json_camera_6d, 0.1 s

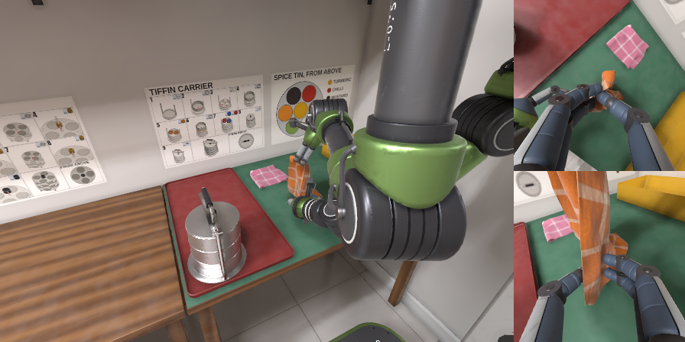R 158 97 803, 13 -6 99, 99 3 -13, 10, tips 0 -14 145, 12 13 146, -12 13 146. L 142 -41 777, -25 60 76, 43 -63 65, 0, tips 0 4 146, 12 -4 146, -12 -5 148. Base. Camera 570, -4 -86 -50
{"right": {"position": [0.158, 0.097, 0.803], "rotation": [0.027, -0.998, -0.060, 0.991, 0.034, -0.128], "gripper": 0.010, "thumb": [0.000, -0.014, 0.145], "index": [0.012, 0.013, 0.146], "middle": [-0.012, 0.013, 0.146]}, "left": {"position": [0.142, -0.041, 0.777], "rotation": [-0.866, -0.489, 0.106, 0.434, -0.628, 0.646], "gripper": 0.000, "thumb": [0.000, 0.004, 0.146], "index": [0.012, -0.004, 0.146], "middle": [-0.012, -0.005, 0.148]}, "base": [0.000, 0.000, 0.000]}

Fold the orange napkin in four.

{"right": {"position": [0.158, 0.097, 0.802], "rotation": [0.027, -0.998, -0.060, 0.991, 0.034, -0.128], "gripper": 0.014, "thumb": [0.000, -0.015, 0.146], "index": [0.012, 0.014, 0.146], "middle": [-0.012, 0.015, 0.147]}, "left": {"position": [0.142, -0.041, 0.777], "rotation": [-0.865, -0.490, 0.105, 0.434, -0.628, 0.646], "gripper": 0.001, "thumb": [0.000, -0.019, 0.132], "index": [0.012, 0.012, 0.138], "middle": [-0.012, 0.015, 0.137]}, "base": [0.000, 0.000, 0.000]}
